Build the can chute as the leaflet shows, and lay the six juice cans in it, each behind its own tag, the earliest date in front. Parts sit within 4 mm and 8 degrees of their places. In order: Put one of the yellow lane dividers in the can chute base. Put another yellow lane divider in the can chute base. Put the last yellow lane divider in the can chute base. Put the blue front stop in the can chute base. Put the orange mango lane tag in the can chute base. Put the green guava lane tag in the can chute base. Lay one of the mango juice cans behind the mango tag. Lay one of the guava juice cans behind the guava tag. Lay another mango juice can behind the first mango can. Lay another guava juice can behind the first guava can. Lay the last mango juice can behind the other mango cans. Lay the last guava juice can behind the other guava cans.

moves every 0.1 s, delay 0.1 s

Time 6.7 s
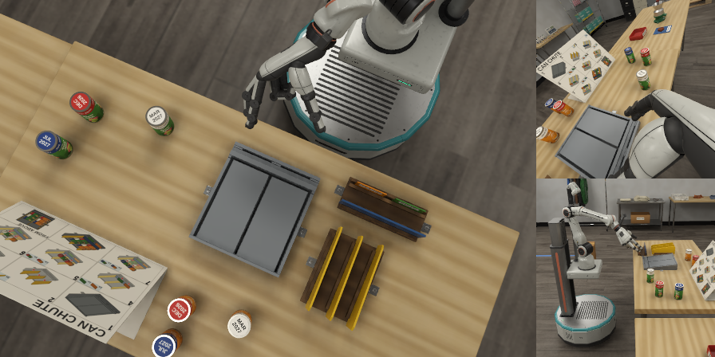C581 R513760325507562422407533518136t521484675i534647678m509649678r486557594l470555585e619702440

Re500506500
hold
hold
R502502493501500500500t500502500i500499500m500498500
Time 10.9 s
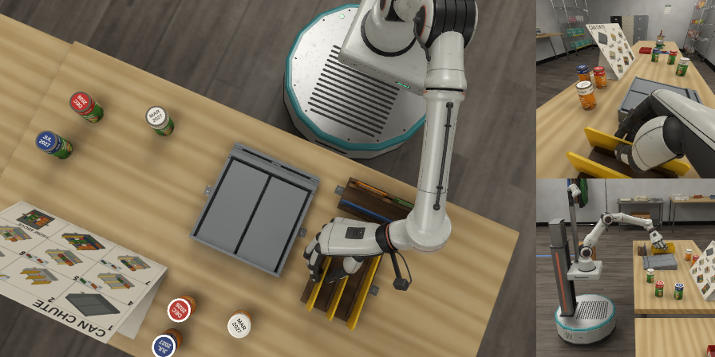C581 R537791240478583449408499539004t522552677i534577679m509578678r486557594l470556584e591718365

R500497501t500507497i499497498m500498498r500500499l501500499
R500494501t501514495i498495497m500496497r500500496l501500496
R500487501t502519493i498493496m500494496
R498481503t502516495i498492497m499493497r500500496l501501496
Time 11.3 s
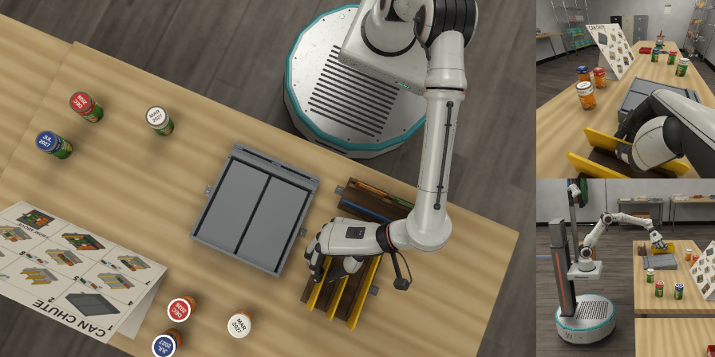C581 R538790240478583449408499539001t521554676i534576678m509577677r486557592l470556583e591718365

R493477509m499493497r500500496l501501496
R486476518r500501496
R478477528r500501496l500501497
R472479534i498491497r500501496l500501497
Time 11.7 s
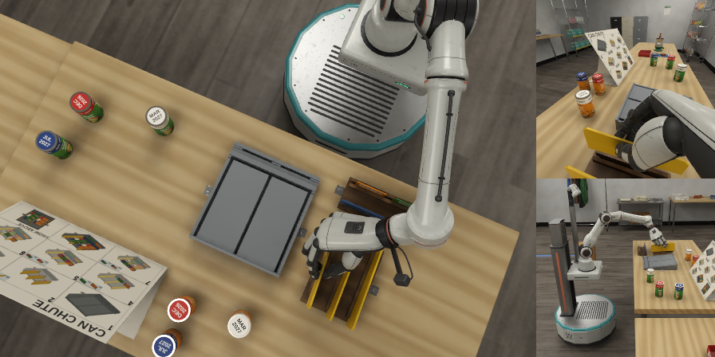C581 R535781243478583449408500539000t521555676i534576678m508577678r486557586l470557578e590715369

R470483536
R474489533r500501497l500501497
R480498526
R488505516r499502498l500501498
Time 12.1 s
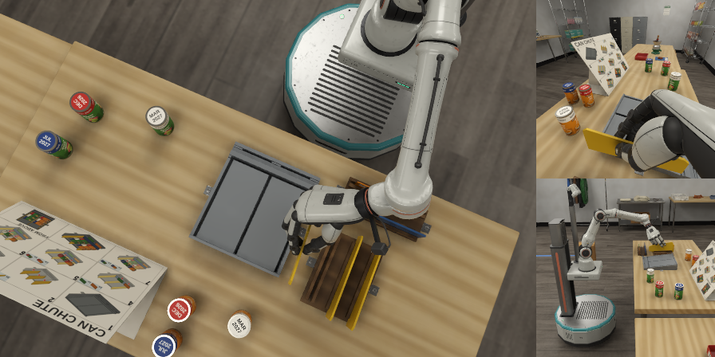C581 R523775258478583448408500539000t521555676i534575678m508577678r486558582l470558574e588708383

R494508508
R497505504
R499501502r500502498
hold
